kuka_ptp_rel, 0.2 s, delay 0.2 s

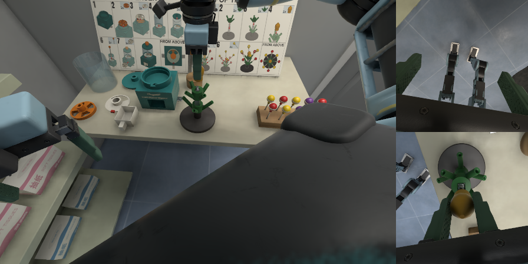R joints 141 47 -103 102 108 -92 0, 491 -243 204, 0 0 -100, 81 -58 -1, 31. L joints 147 33 -98 122 -62 85 -94, 363 104 221, 0 0 -100, 0 -100 0, 110. Torso joints 418. Base. Camera 169 -39 454, 48 -31 -82, -54 -84 0

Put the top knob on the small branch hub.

R: PTP_REL {A1 -1.32, A2 0.29, A3 -0.30, A4 0.80, A5 -1.25, A6 1.21, A7 0.44}
R: GRIP(23.8)
L: PTP_REL {A1 0.07, A2 -0.01, A3 0.05, A4 0.09, A5 0.04, A6 0.00, A7 0.10}
